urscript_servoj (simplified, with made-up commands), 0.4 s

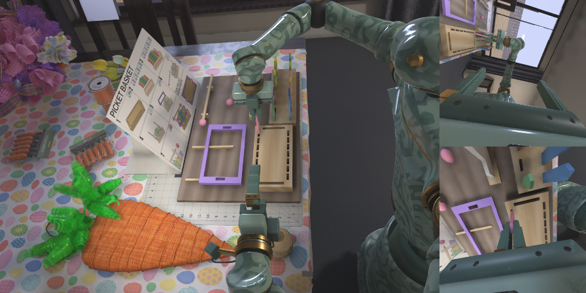R joints 107 48 -90 104 -125 112 -70, 528 -235 117, -1 -1 -100, -100 1 1, 5. L joints 93 71 -76 110 -22 60 -11, 484 159 304, 0 -100 0, 1 0 100, 110. Torso joints 194. Base. Camera 390 654 1011, 20 -64 -74, -98 -11 -16
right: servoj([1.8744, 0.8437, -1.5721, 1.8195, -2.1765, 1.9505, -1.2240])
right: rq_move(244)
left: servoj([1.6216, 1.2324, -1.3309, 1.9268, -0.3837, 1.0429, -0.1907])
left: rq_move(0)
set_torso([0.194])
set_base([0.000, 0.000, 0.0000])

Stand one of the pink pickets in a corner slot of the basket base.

right: servoj([1.8640, 0.8459, -1.5733, 1.8229, -2.1806, 1.9393, -1.2178])
right: rq_move(242)
left: servoj([1.6210, 1.2322, -1.3309, 1.9266, -0.3833, 1.0431, -0.1916])
